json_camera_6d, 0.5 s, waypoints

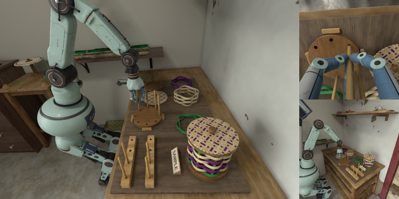R -67 4 849, 10 82 57, 57 -51 64, 5, tips 0 -9 146, 10 6 146, -9 5 146. Base. Camera 591, -9 -82 -56
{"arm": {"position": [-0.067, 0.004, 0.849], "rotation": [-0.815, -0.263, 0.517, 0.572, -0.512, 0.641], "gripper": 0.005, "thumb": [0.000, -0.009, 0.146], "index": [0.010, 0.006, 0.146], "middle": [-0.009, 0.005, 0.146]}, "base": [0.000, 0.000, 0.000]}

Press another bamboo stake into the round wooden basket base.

{"arm": {"position": [-0.065, 0.014, 0.855], "rotation": [-0.815, -0.263, 0.517, 0.572, -0.512, 0.641], "gripper": 0.000, "thumb": [0.000, -0.001, 0.142], "index": [-0.002, -0.001, 0.140], "middle": [0.002, -0.001, 0.140]}, "base": [0.000, 0.000, 0.000]}
